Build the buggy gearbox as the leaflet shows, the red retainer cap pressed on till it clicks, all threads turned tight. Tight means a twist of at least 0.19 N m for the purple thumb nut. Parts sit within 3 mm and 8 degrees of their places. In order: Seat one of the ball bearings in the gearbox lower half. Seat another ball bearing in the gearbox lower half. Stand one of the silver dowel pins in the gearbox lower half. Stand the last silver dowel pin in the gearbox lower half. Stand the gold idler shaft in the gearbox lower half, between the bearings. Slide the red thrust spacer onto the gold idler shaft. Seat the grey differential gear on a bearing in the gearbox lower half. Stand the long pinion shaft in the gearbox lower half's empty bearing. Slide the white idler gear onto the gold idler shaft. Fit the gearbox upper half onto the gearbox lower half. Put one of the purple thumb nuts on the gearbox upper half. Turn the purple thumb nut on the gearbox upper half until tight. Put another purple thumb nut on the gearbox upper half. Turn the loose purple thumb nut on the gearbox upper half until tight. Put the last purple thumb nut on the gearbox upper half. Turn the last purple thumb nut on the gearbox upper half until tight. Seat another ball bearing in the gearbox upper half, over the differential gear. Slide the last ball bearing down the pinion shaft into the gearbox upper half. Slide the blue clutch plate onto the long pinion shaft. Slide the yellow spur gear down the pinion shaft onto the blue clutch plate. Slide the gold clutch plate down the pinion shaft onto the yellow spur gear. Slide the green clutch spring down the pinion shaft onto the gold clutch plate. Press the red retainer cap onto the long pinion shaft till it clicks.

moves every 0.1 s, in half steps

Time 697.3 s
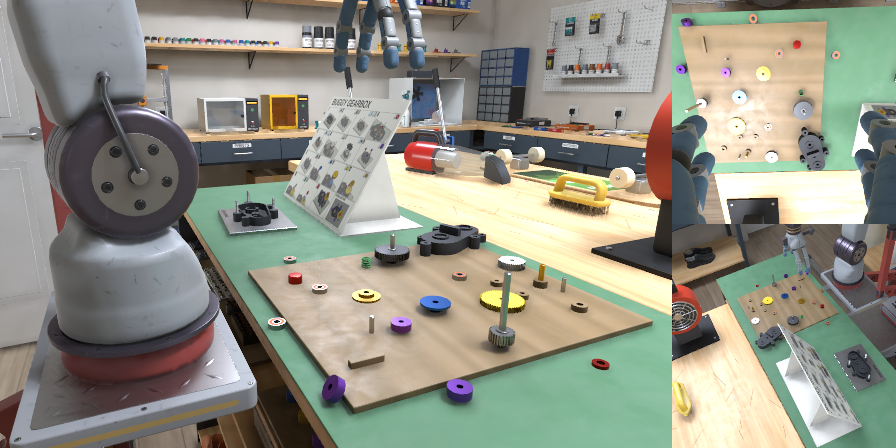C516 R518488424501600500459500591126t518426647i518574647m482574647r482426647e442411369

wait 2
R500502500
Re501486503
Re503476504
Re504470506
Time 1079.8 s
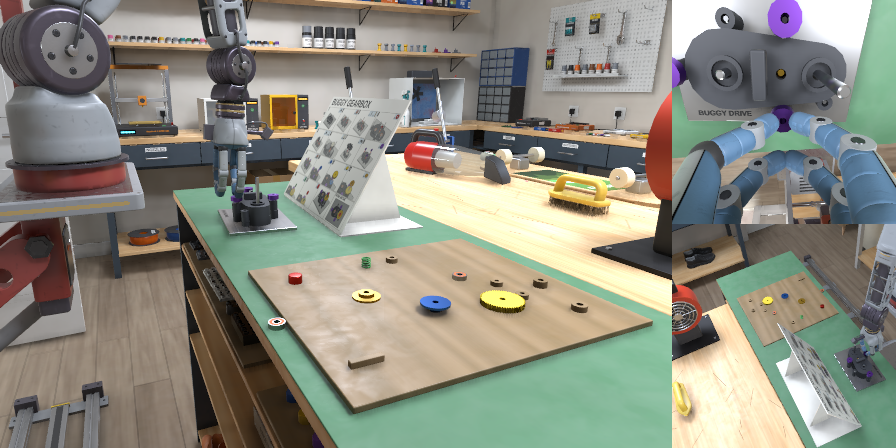C516 R447550507493600495529498404008t518488647i518512648m482506646r482496646e435396492

R497506516500616502500
R501506516500616500500m500477487
R505506516500614500500
R507506515500614500500
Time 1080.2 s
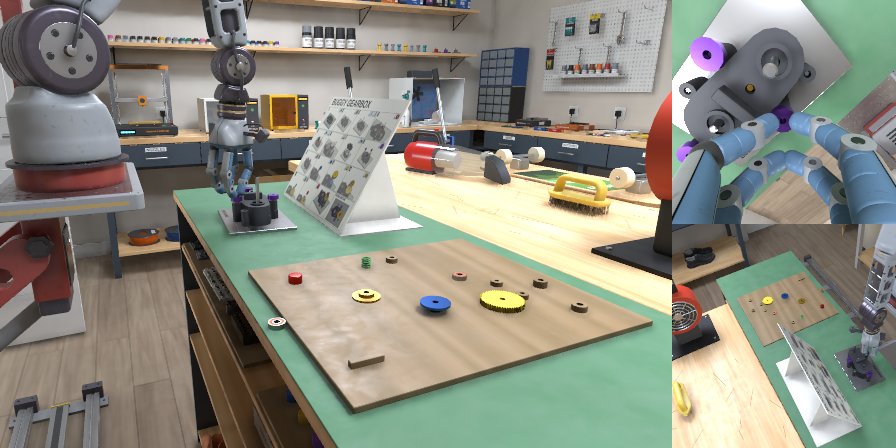C516 R448550510492600502450498414008t518489647i518513648m482506646r482496646e436396491

R511506513500616502500
R513506511500608502500
R509506507500570500500
R504506504500528500500
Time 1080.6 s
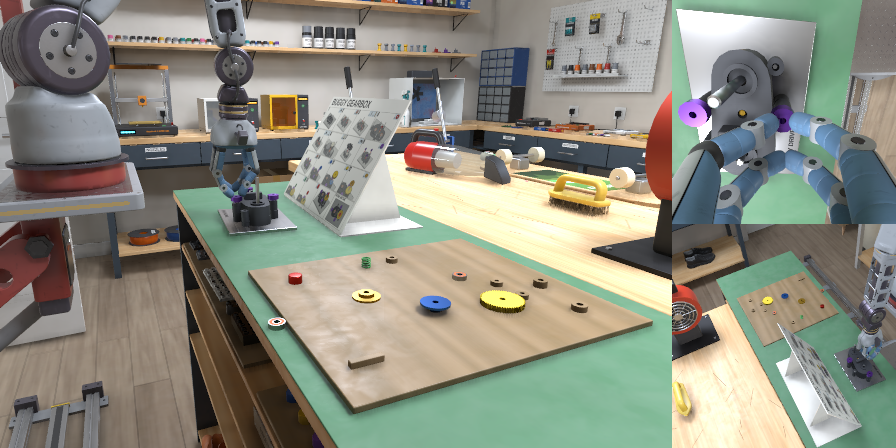C516 R449550511494600506410497457008t518489647i518512648m482506646r482496646e436396490

hold
hold
R502502502t500518491i500472485m500480489r500521488
R502498502502494500500t500510495i500483492m500491495r500509495
R496498500502456500500t500500499i500497497m500504500r500495500
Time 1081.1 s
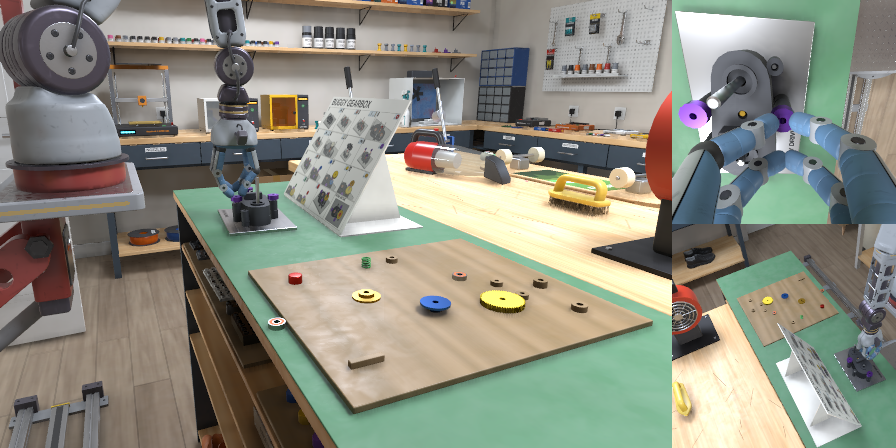C516 R449550512494600506410497457008t518489647i518513648m482506646r482496646e436396490

R491498495502414500500t500496499i500502498m500509501r500489501
R491498491500390502500i500503498
R493498489500386502500
R495500486500386500500i500502500
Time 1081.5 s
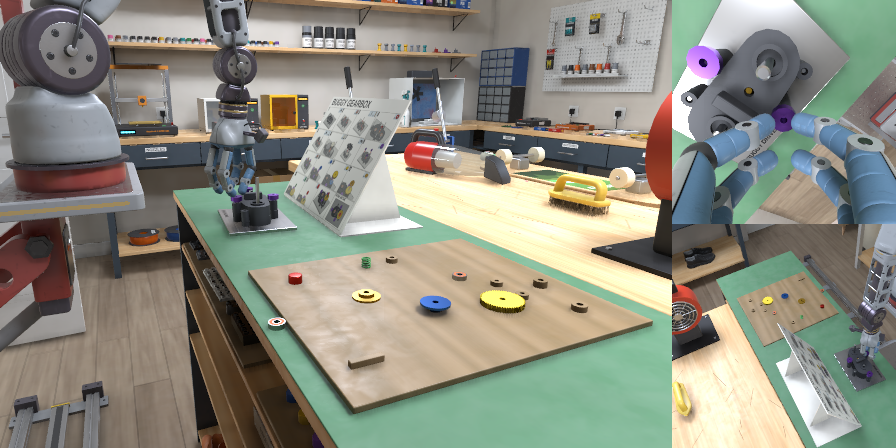C516 R448550510491600501459497409014t518485646i518515646m482514647r482486647e436396491

R495500484502388500500
R499500484500388500500
R503500486500388500500
R507500487500386500500
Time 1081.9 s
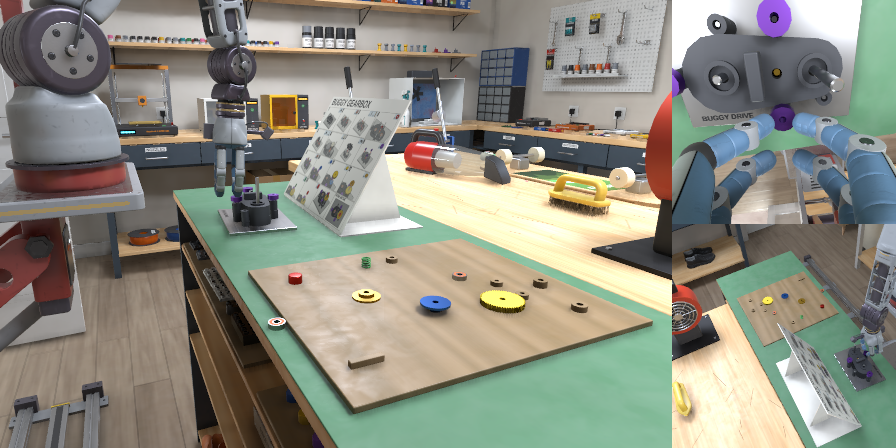C516 R447550506493600494539497408015t518485646i518516646m482515647r482485647e435396491

R509500487500386500500i500499500
R511500489500388500500
R513502491500388502500
R514504495500388502500
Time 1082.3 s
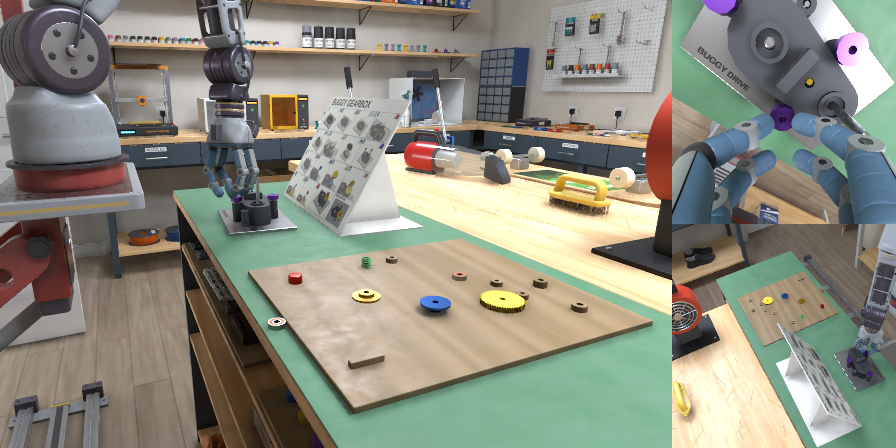C516 R450550504499600491594498466014t518485646i518515646m482515647r482485647e434396492

R514506499500396500500
R508504499500432500500
hold
hold
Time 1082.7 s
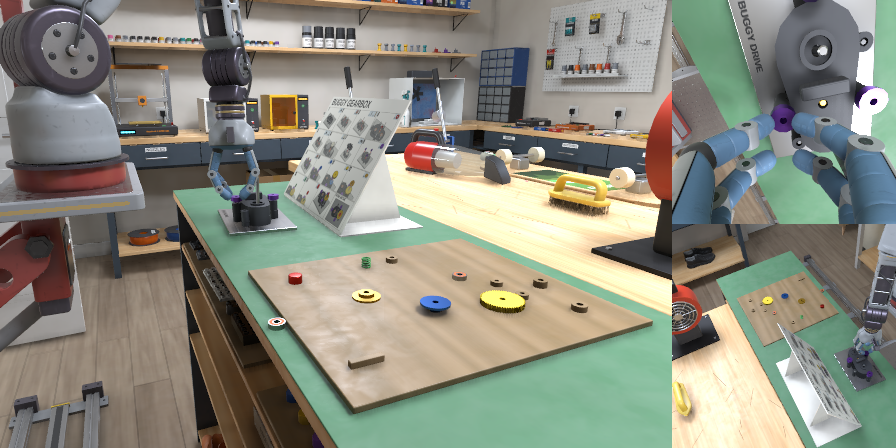C516 R452551503504600492599498516014t518485646i518515646m482515647r482485647e435396492

hold
Rt500502501i500497501m500496500r500504500
R500502500500508500500t500504500i500496500m500495500r500505500
R496502500500546500500t500504500i500495500m500495500r500505500
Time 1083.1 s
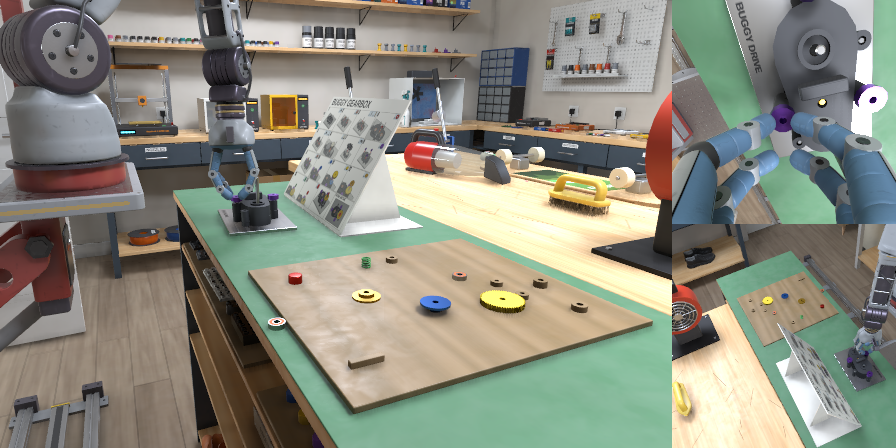C516 R452550504503600492599498511011t518486647i518514647m482512647r482488647e435396492

R488502501500588500500t500506500i500494500m500495500r500505500
R486502503500610498500m500495500r500505500
R487504507500614498500t500506500i500493499m500495500r500505500
R487504509498616500500t500501500i500492499m500496500r500505500
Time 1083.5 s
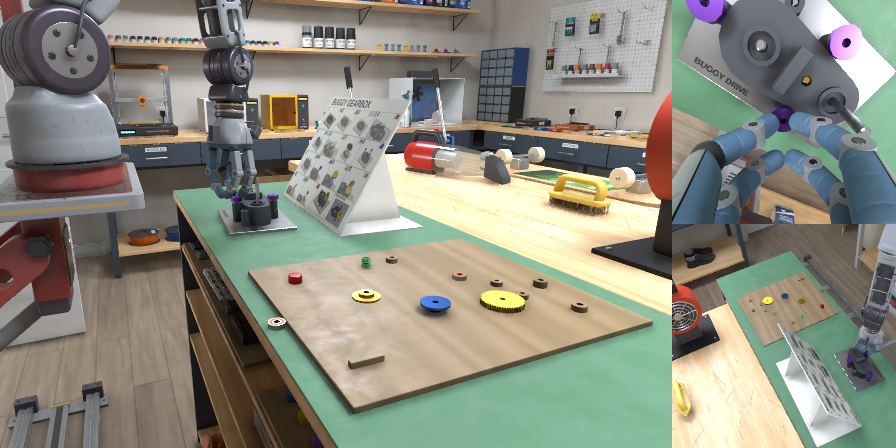C516 R449550505497600492579497439007t518489648i518513648m482507647r482493647e435396492

R489506511498616502500t501506497i500491496m500494497r500506497
R493506513500616500500t501513494i500481491m500485492r500515492
R495506514500616500500t500519490i500472485m500476486r500523486
R499506516500616500500t500521489i500470483m500475485r500524485
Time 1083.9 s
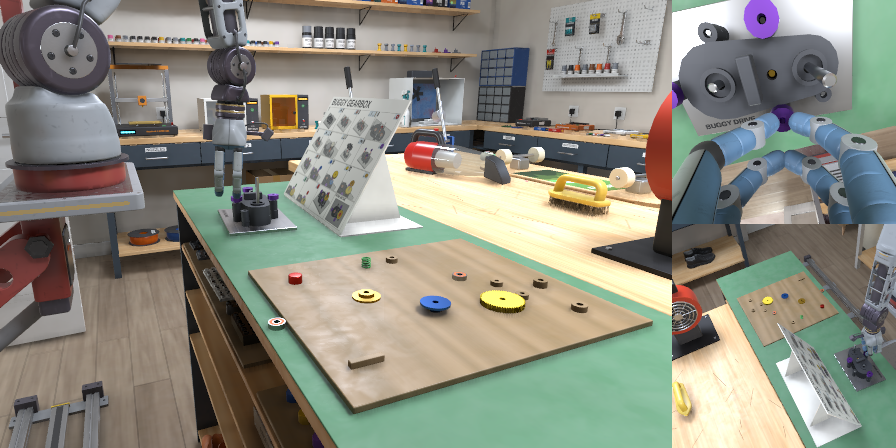C516 R447550507492600497509498400007t518489647i518512648m482505646r482495646e436396492

R504506518500616500500
R505506516500616500500m500476486
R509506515500616502500
R513506513500614502500
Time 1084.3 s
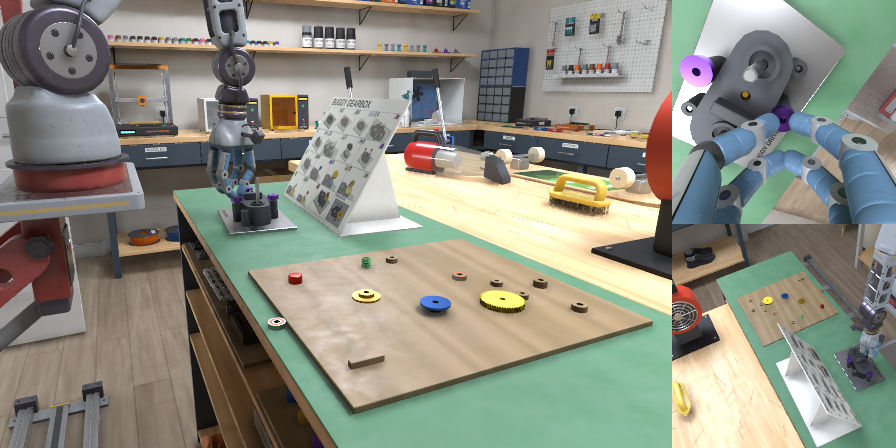C516 R448550511492600504433497426007t518489647i518513648m482505646r482495646e436396491

R513506511500608500500
R511506507500570500500
R506504503500528500500
hold
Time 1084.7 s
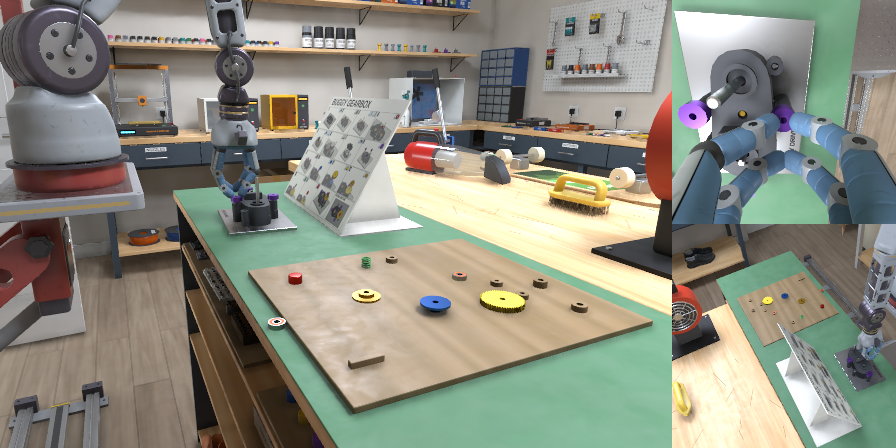C516 R449550512494600506409497459007t518489647i518513648m482505646r482495646e437396491

hold
R502500502t500520490i500470484m500477486r500523487
R502496500502494500500t500514493i500477489m500484491r500516491
R496496498502456500500t500504497i500491495m500498497r500501497
R491496495502414500500t500497499i500501498m500508500r500491500
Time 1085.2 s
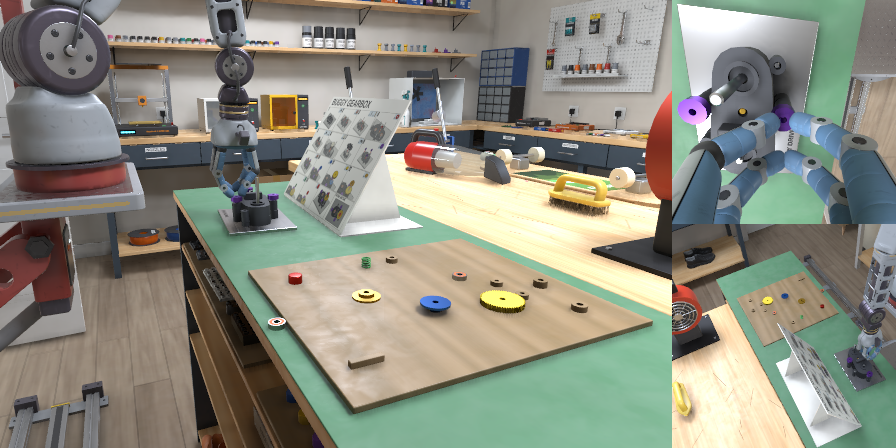C516 R449550512493600506415497448007t519490647i518513648m482506646r482494645e437396490

R491498489500392500500t499495500i500502499m500509501r500491501
R493498487500388500500i500503499
R495500486500388500500t500497501i500503500
R497500486500388500500i500501500
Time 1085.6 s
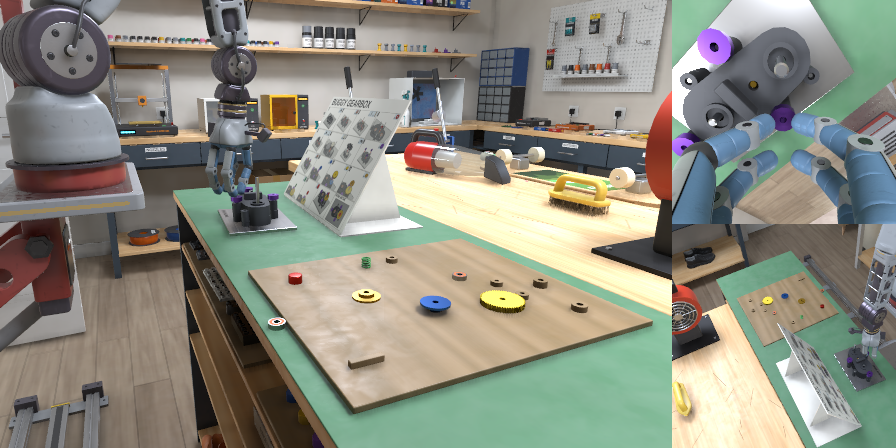C516 R447550509491600500477497403014t518485647i518515646m482514646r482486646e436396491

R501502486500388500500
R503500486500388500500m500501500
R505500486500388500500
R507500487500388500500
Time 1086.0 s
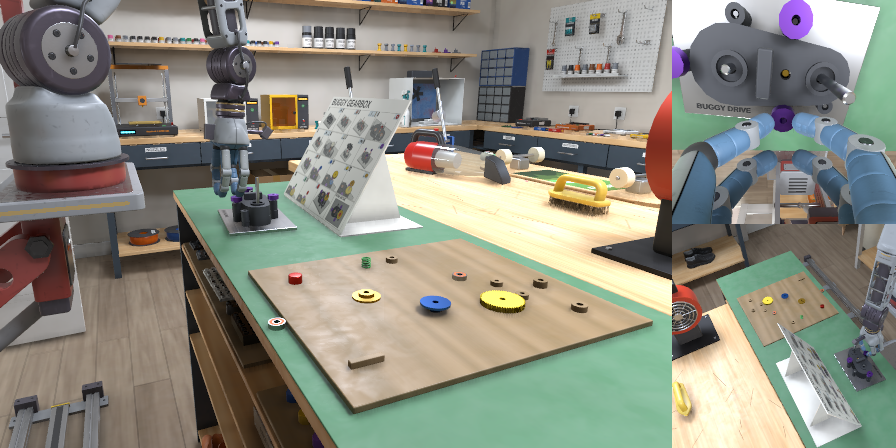C516 R448550506495600493556497417014t519485647i518515646m482515646r482486646e435396492

R511500489500390502500
R513500491500390500500
R514504495500388500500
R512506499500396500500
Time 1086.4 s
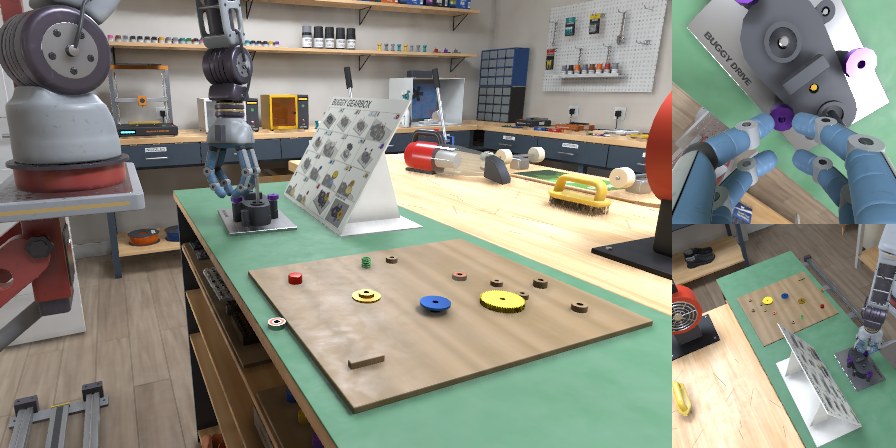C516 R451550504501600491599497483014t519485647i518515646m482515646r482486646e434396492

R510504499500434500500
hold
R502500500500496500500
hold
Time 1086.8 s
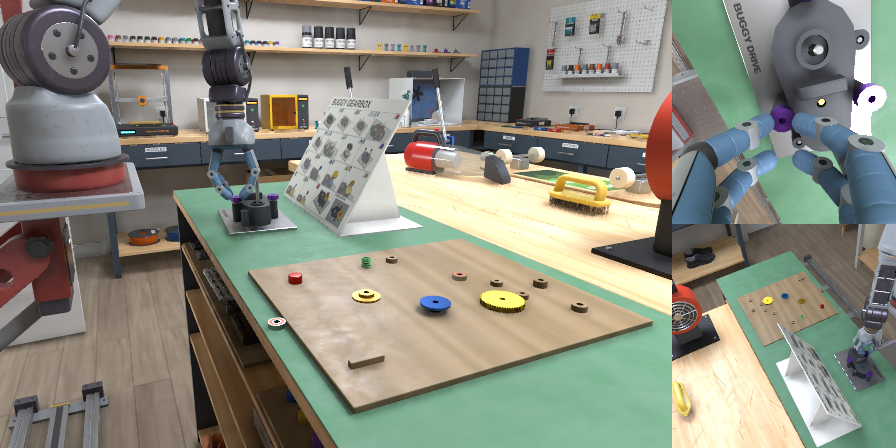C516 R452550504504600492599497513014t519485647i518515646m482515646r482486646e435396492

hold
R500502500t500503499i500499500m500499500r500501500
R498502500500508500500t500506500i500496500m500495500r500504500
R494502501500546500500
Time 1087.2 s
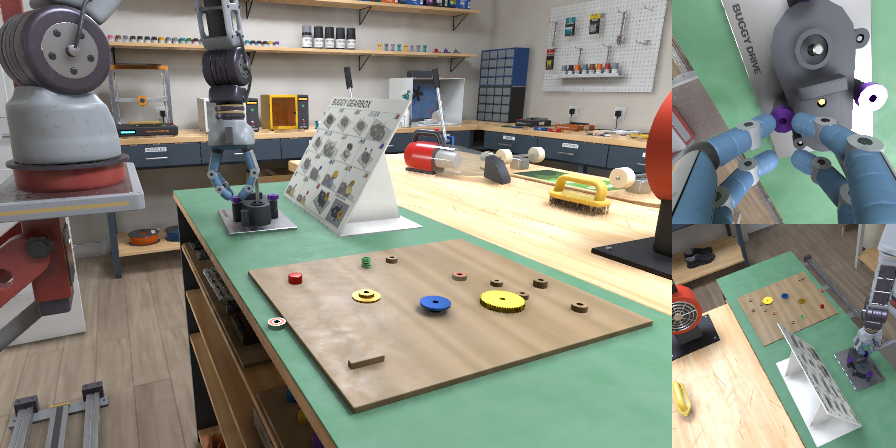C516 R452551504503600492600497508012t519487647i518514647m482513647r482487646e435396492

R488502501500588500500t500505500i500495500m500495500r500504500
R486504505500610500500t500507499i500494500m500495500r500505500
R487504507498614500500t500507499m500495500
R489504509498614500500t500504499i500493499m500495500r500505500
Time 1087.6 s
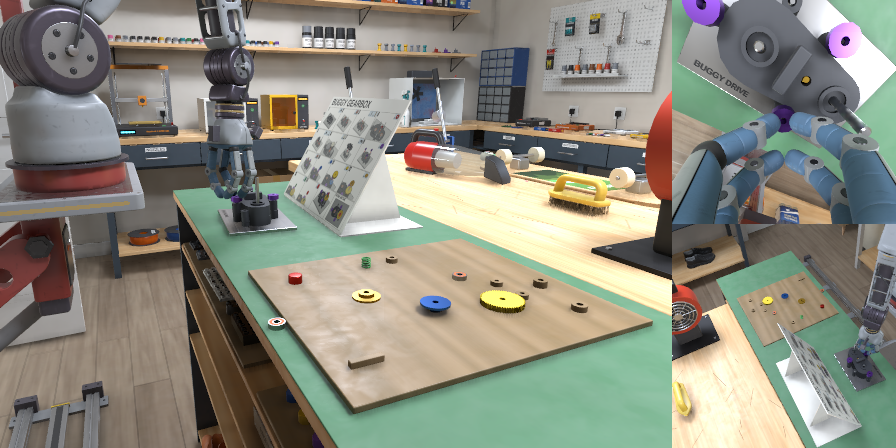C516 R449550504497600492583498445007t518490648i518513648m482508647r482492647e435396492

R491506511498614500500t500501499i500492499r500504500
R493506513500614500500t500505498i500493497m500496498r500504498
R495506514500614500500t501513495i500483493m500486493r500513493
R499506516500614500500t501519491i500475487m500477487r500522487
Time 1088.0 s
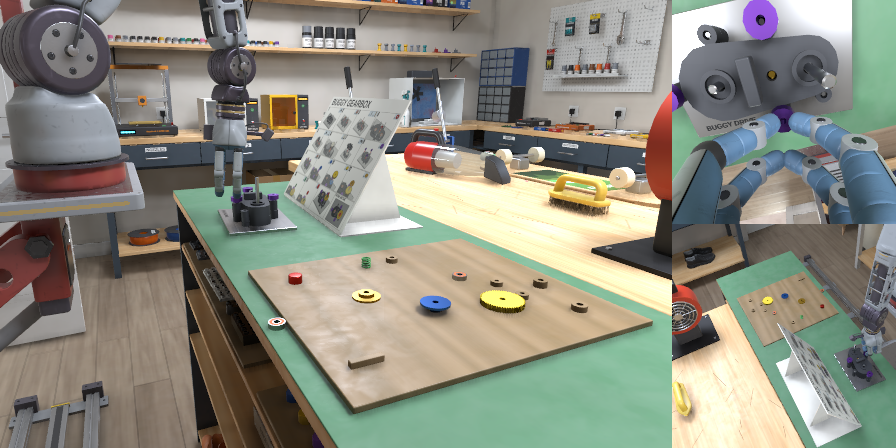C516 R447550508492600497507498400006t518490647i518512648m482505646r482494646e436396492

R501506516500614502500t501521489i500471484m500475485r500524485
R505506516500614502500r500524486
R509506515500614500500
R511506513500614500500
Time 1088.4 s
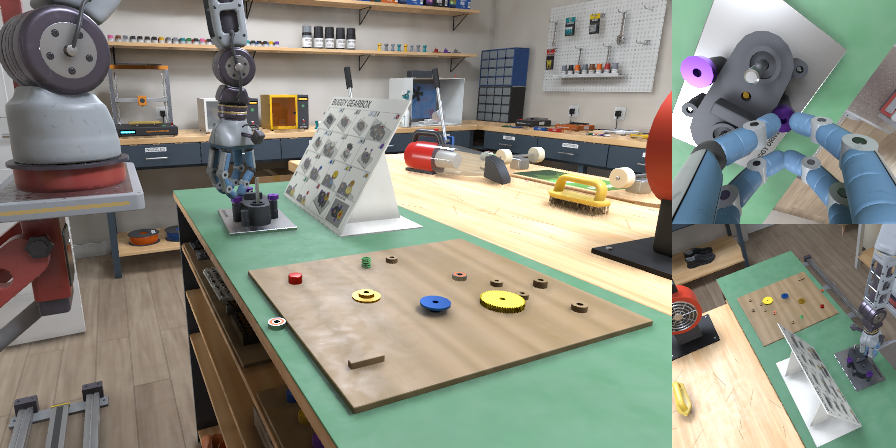C516 R448550511492600504433498426006t518490647i518513648m482505646r482495645e436396491

R513506511500608500500
R509506507500570502500
R504506504
hold
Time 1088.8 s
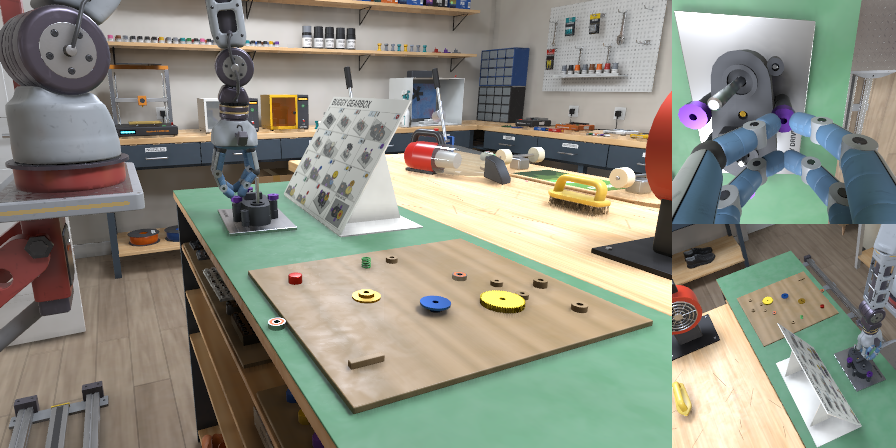C516 R449550512494600506409497458006t518490647i518513648m482505646r482495645e437396491

R502506502502502500500
hold
hold
R500502502m500477486r500523487
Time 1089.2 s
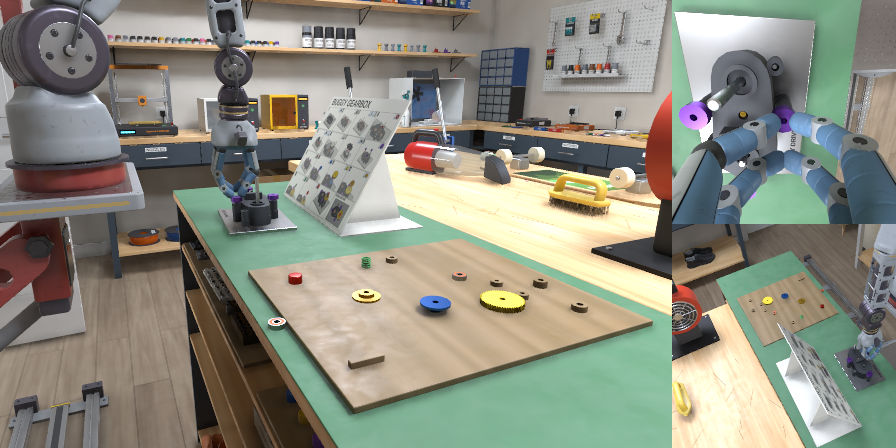C516 R449550512494600507409498459006t518490647i518513648m482505646r482495645e437396491

R500498502500492500500t500515493i500478489m500484491r500516491
R496498498500454502500t500504497i500491496m500498498r500502498
R491498495500414502500t500496500i500501499m500509501r500492501
R491498491502392500500t500494499i500502499m500510501r500491501
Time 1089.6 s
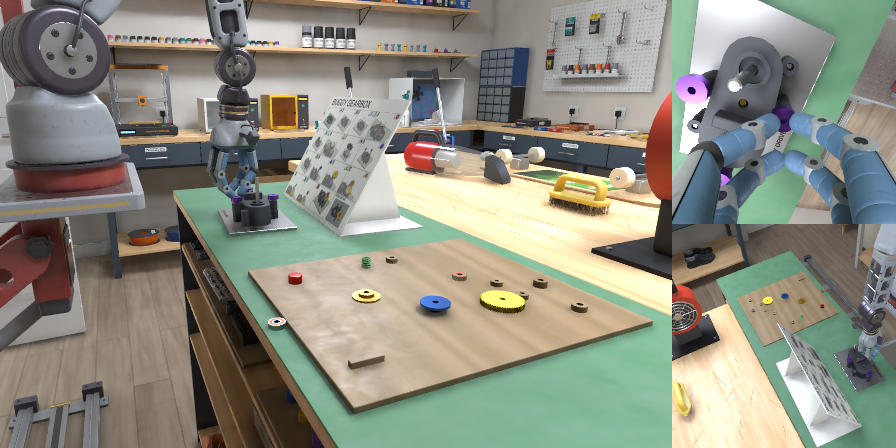C516 R448550511491600503433497426008t518489647i518513647m482509646r482491646e437396491

R491498489502386500500t500494500i500503499m500508501
R495498486500386500500t500497500
R497500484500386500500i500501500
R501500484500388500500t500501500
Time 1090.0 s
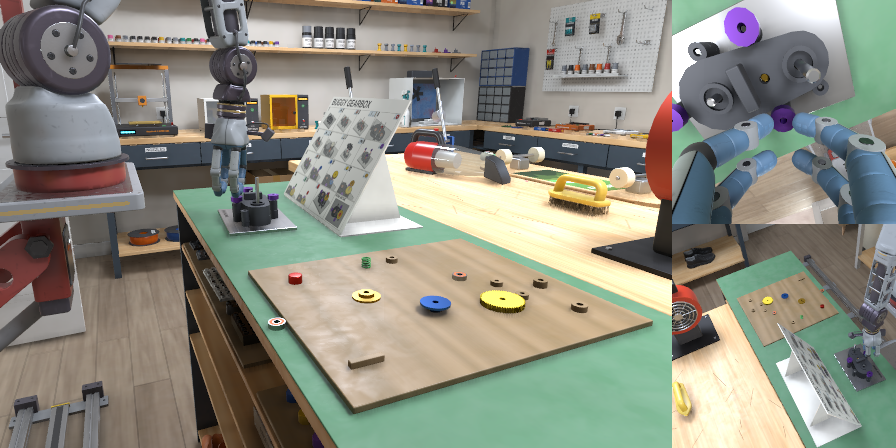C516 R447550507492600497509498400015t518484647i518515646m482515647r482485646e436396491

R503500486500388500500
R505500488500388500500
R509500487500386502500
R511500489500386502500
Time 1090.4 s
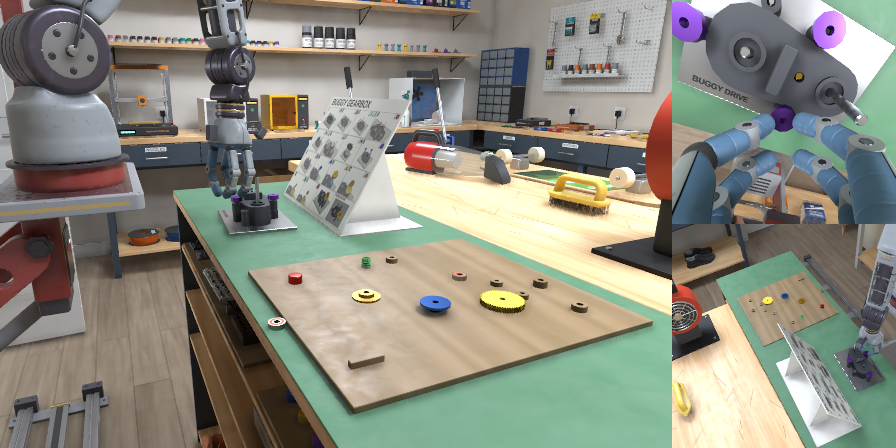C516 R449550505496600492580498439014t518485646i518516647m482515647r482485647e435396492

R513502491500388500500
R514504495500388500500
R514506499500396500500
R508504499500434500500
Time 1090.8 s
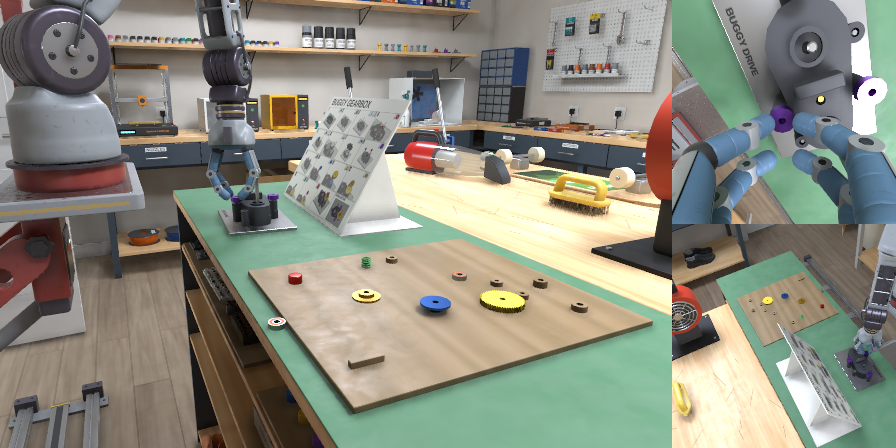C516 R452551504504600491599497511014t518485646i518515647m482515647r482485647e435396492

R502502500500474500500
hold
Ri500499500
Rt500501500i500498500m500498500r500502500
Rt500504500i500495500m500495500r500505500
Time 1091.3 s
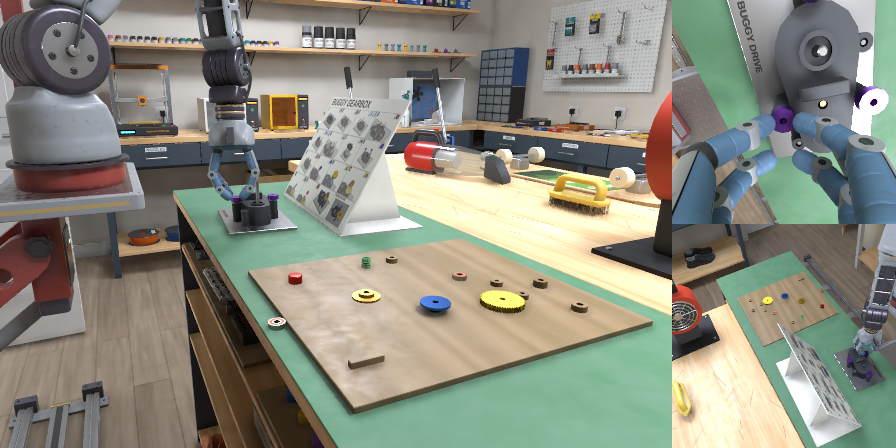C516 R452551504504600492599498516014t518486646i518516647m482515647r482485647e435396492

R502502500m500495500
Rt500505500i500494500m500494500r500505500
Rt500505500i500493499m500494500r500505500
Rt500506500i500492499m500494500r500505500
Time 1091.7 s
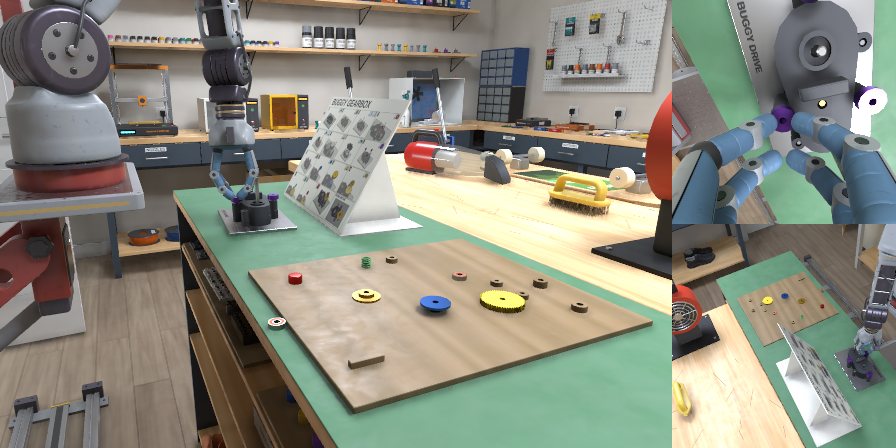C516 R452551504504600492599497516011t518487647i518514648m482508647r482491647e435396492

Rt500507499i500491499r500505500
Rt500502499
Rt500504498i500494497m500496498
Rt500511495i500484493m500487494r500512494
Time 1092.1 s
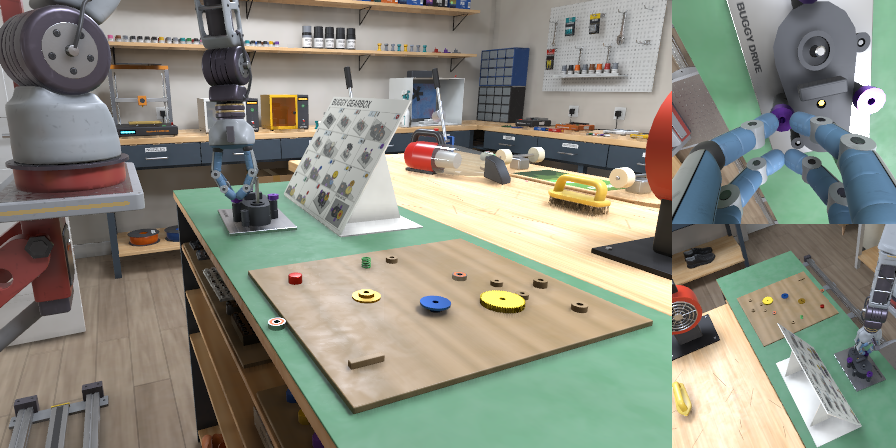C516 R452550504504600492599497516009t518488648i518513649m482507648r482493648e435396492

Rt500518492i500475488m500478488r500521488
Rt500522489i500470483m500473483r500527483
R500504500500508500500i500470484r500526484
R494504501500546500500m500474484r500525485
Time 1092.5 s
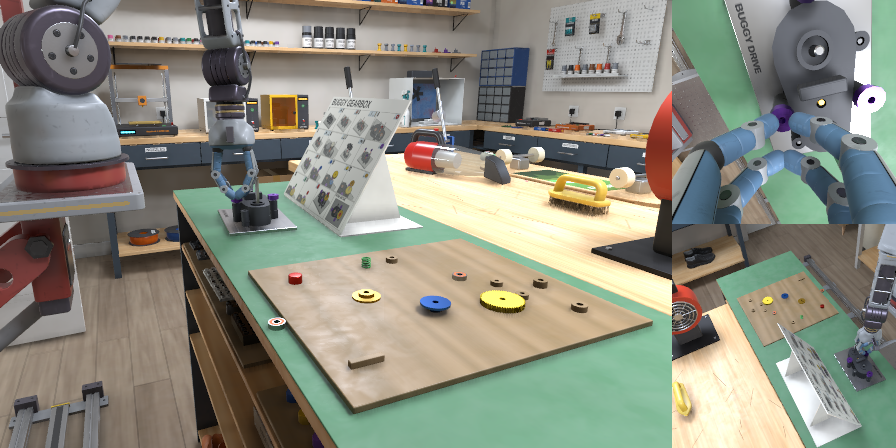C516 R452550504504600492599497511007t518488647i518512648m482505646r482495646e435396492

R488504501498588500500
R486504503498610500500
R486506505498614500500
R487506509498616500500
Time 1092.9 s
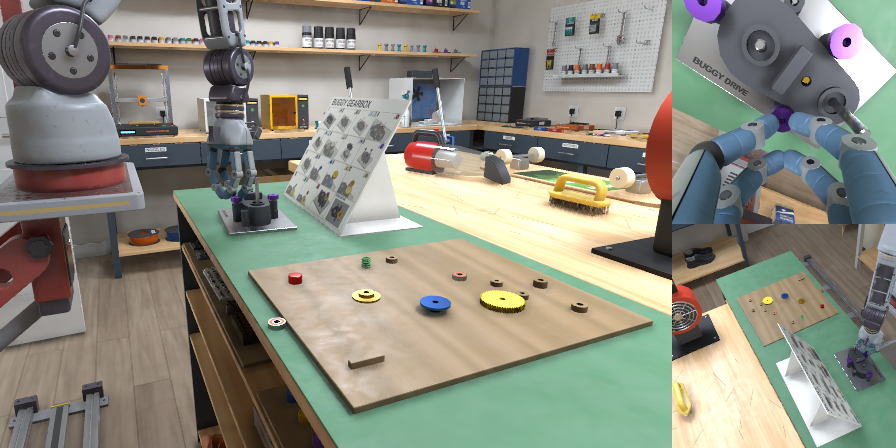C516 R449550504497600492579497439007t518489647i518512648m482505646r482495646e435396492

R489506513500616500500
R493506515500616500500
R495506514500616500500
R499506516500616502500
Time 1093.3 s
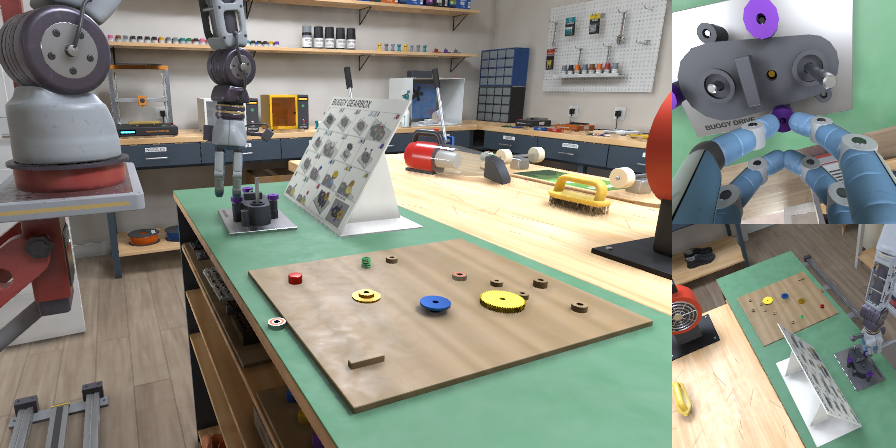C516 R447550507492600497508497400007t517489647i518512648m482505646r482495646e436396492

R503506516500614502500
R505506516500614500500
R509506515500616500500
R513506513500616500500
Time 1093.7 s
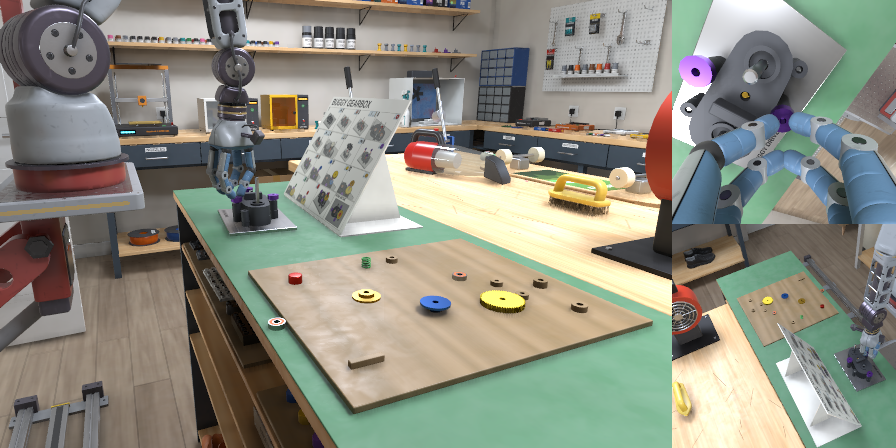C516 R448551511492600504433497426007t517489647i518512648m482505646r482495646e437397491

R513506511500608500500
R511506507500570500500
hold
R504504502502506502500
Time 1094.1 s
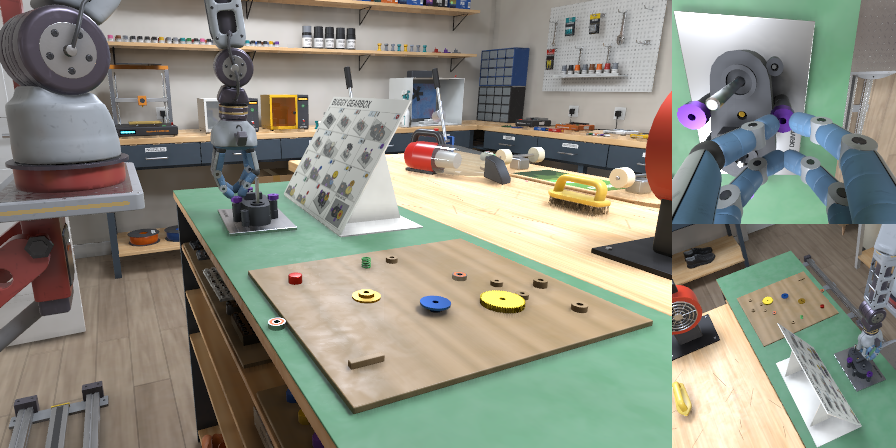C516 R449551512494600506409497458007t517489647i518512648m482505646r482495646e437396491

hold
hold
R502502502m500475485
R502498502500492500500t501515493i500477489m500482490r500517490
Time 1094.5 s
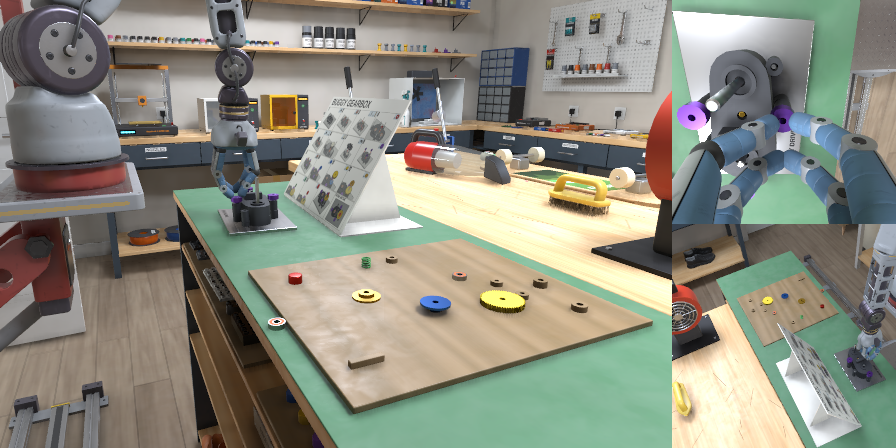C516 R449550512494600506409497458007t517489647i518512648m482505646r482495646e437396491

R498496498502454500500t501505497i500491495m500498497r500502497
R491496495502412500500t501497499i500501498m500509500r500492500
R491498491502388500500t501496499i500502498m500510500r500491500
R493498487500384500500t500495500i500502499
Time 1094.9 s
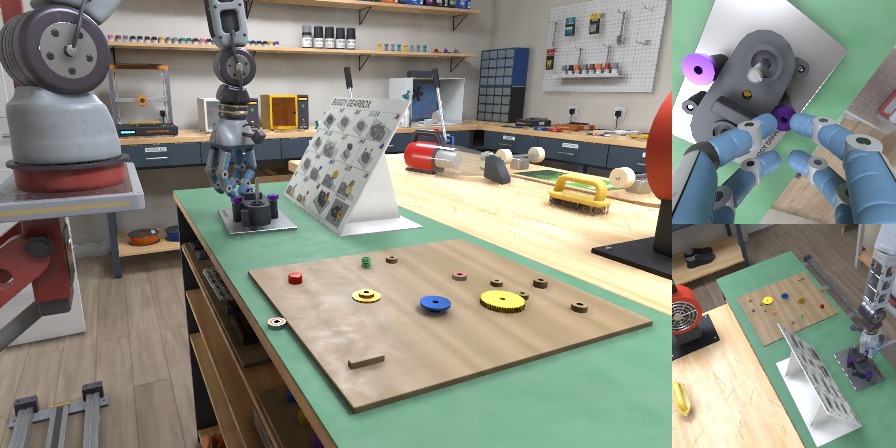C516 R448550510491600503442497418010t518487646i518513646m482511646r482489646e437396491

R495500484500384500500t500497501r500496501
R497500484500384500500t500499501
R501500484500384500500t500501500
R503500486500384500500
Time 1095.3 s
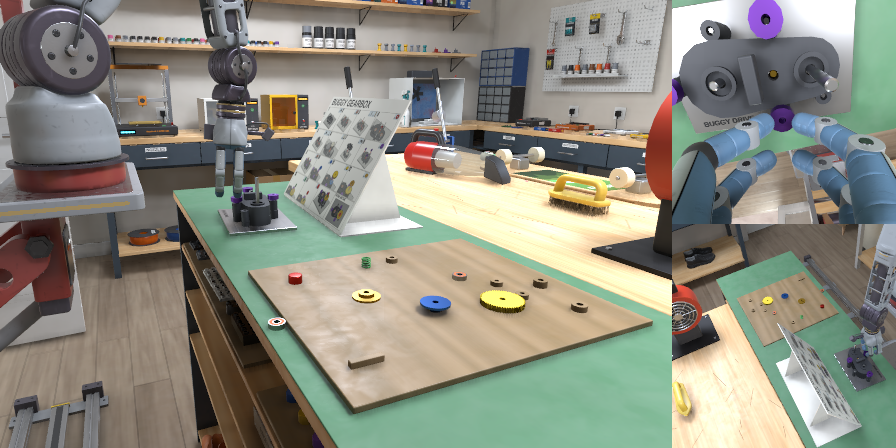C516 R447550506493600495533497406014t518485647i518515646m482515646r482485647e436396492

R507500487500384500500
R509502487500384500500
R511504489500384502500
R513506493500392502500
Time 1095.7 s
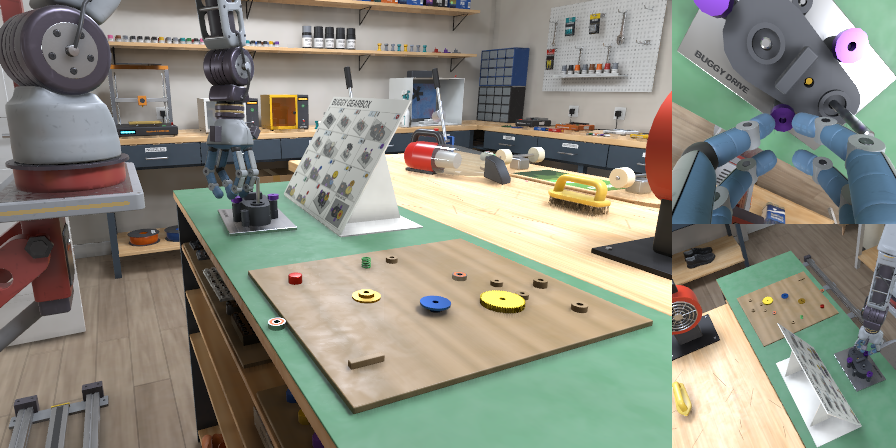C516 R450551504499600491592498462013t518485647i518515646m482515646r482485647e435396492

R510504497500432500500
hold
hold
R500502498500500500500t500499500
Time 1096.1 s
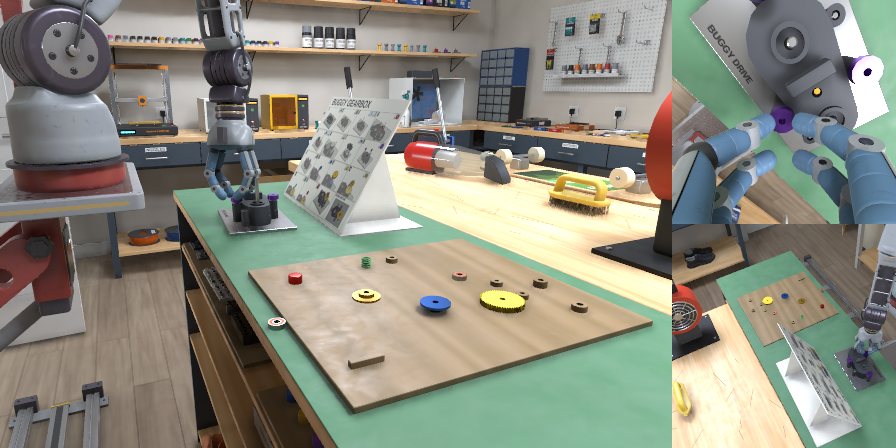C516 R451551504501600491598497481013t519485646i518515646m482515646r482485647e435397493

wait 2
Rt500501501i500499501m500499501r500502500
Rt500504501i500496501m500496501r500505500
Rt500505500i500495500m500495500r500505500
R500502500t500506500i500500499m500494500r500506500
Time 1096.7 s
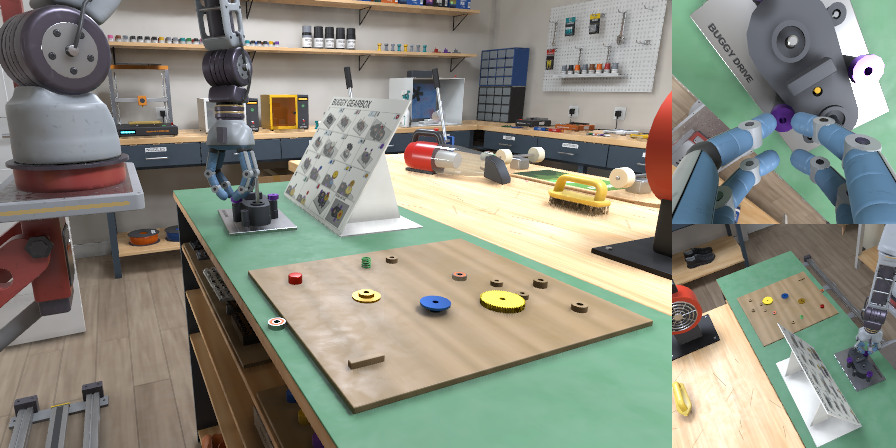C516 R450551504501600491598497481011t519487647i518514648m482512647r482489647e435396492

Rt500507499i500500499m500494500r500506500
Rt500507499m500494500r500506500
Rt500508499
Rt500508496i500490496m500490495r500509495
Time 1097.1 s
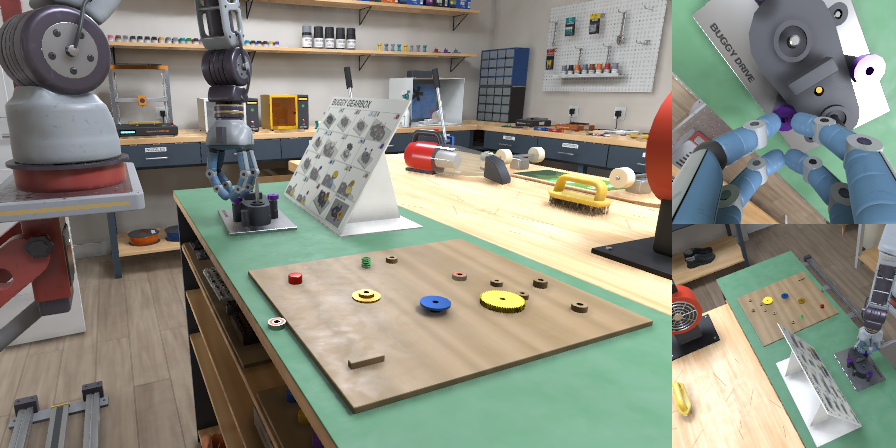C516 R450551504501600491598498482008t519490648i518514647m482507648r482493648e435396492

Rt500514493i500480492m500481490r500519490
Rt500520489i500472486m500474484r500526484
R502504500500508500500r500525485
R496504502498548500500
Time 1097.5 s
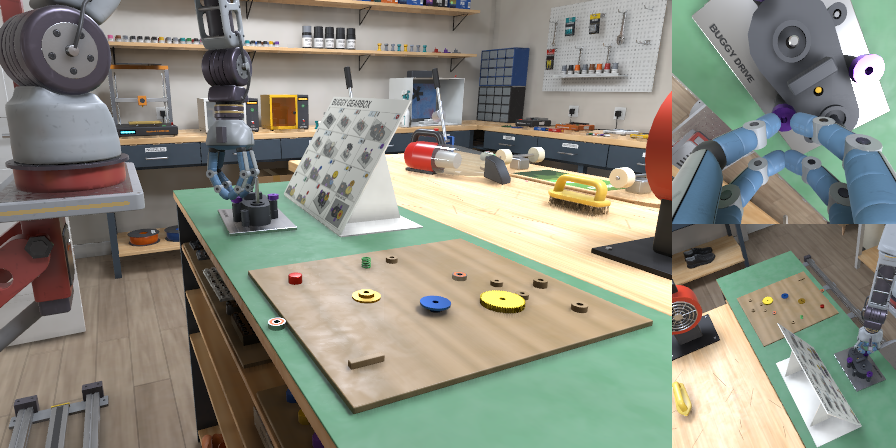C516 R450551504501600492598498480007t518490647i518513646m482505646r482495646e435396492

R490504505498590500500
R489504509498614500500
R491504511498618500500
R493504513498618500500
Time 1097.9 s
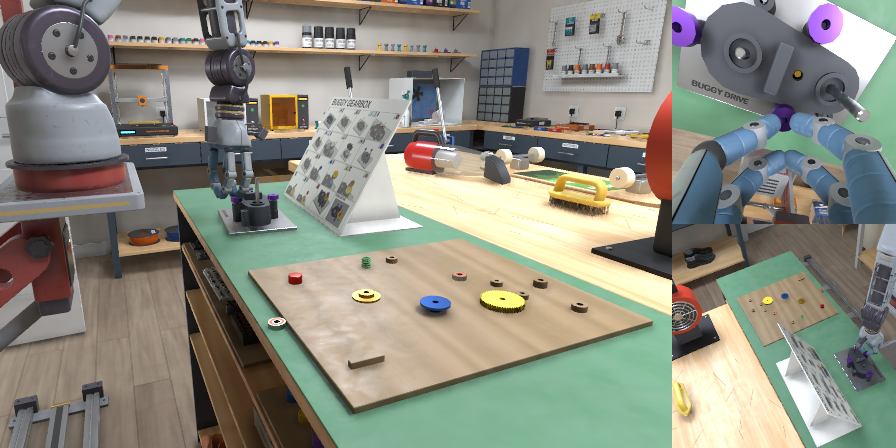C516 R448551505494600493560498420007t518490647i518513646m482505646r482495646e436397492

R497504514498618498500
R499504516498620500500
R503504516500620500500
R507504513500620500500
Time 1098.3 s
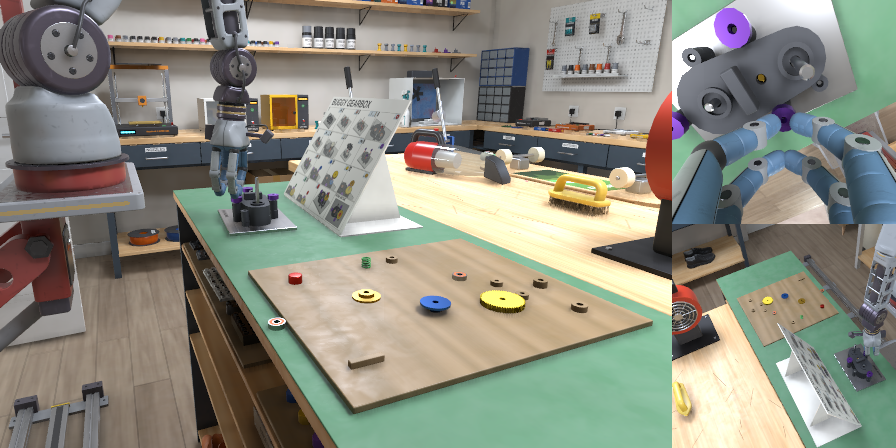C516 R447551509491600499480498402007t518490647i518513647m482505646r482495646e436397492

R509504513500618500500
R513504511498618500500
R513504509498610500500
R510504503500572500500
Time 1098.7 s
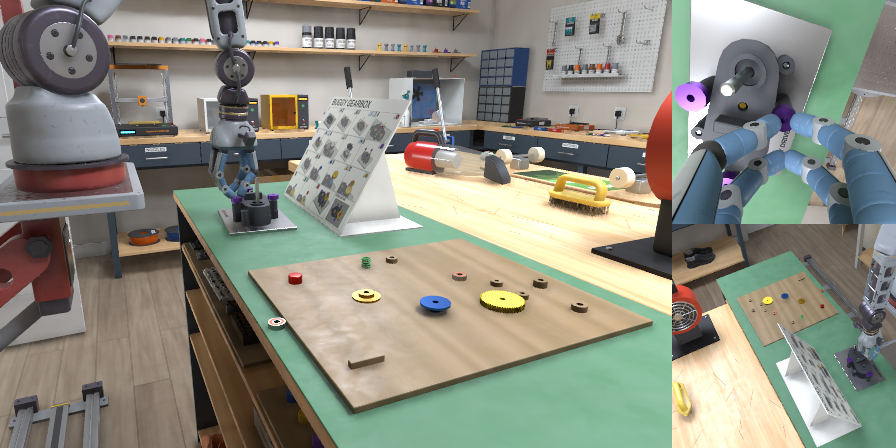C516 R449551512493600506415497448007t518490647i518513647m482505646r482495646e437397491

R504504500500530500500
hold
hold
R502500498t501519490i500474487m500476486r500524486
